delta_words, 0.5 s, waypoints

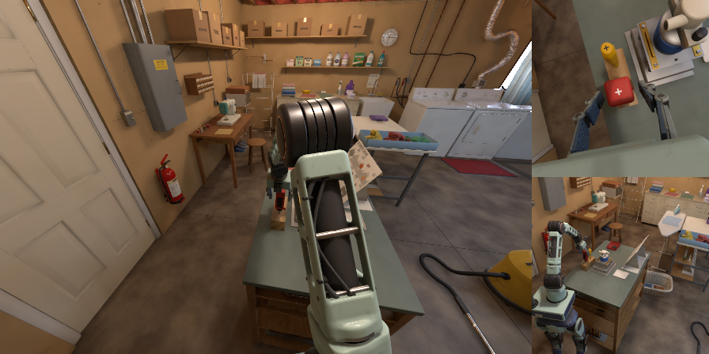R 67 552 644, 8 93 37, 98 -1 -20, 78. Base. Camera 741, 0 56 83, 100 0 0

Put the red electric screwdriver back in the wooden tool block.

R right 2 up 88 near 27 tipnear 1 ccw 1 B500500500
